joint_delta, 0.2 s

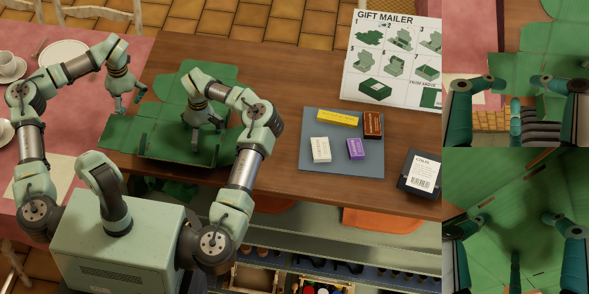R joints 102 12 -112 77 -99 88 93, 556 -49 17, 0 1 -100, -51 86 1, 101, tips 0 -58 147, 51 29 146, -51 29 146. L joints 98 32 -88 81 -125 119 -47, 563 189 104, 0 0 -100, 55 -84 0, 40, tips 0 35 136, 22 -12 133, -21 -12 132. Torso joints 292. Base. Camera -640 -411 1555, 60 15 -79, 21 -98 -3

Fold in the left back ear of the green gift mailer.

R476494493497488479519485t500504500i486505502m494502501 L495482504455487513586492t500491496i498501500m501501500 T499 B500500500
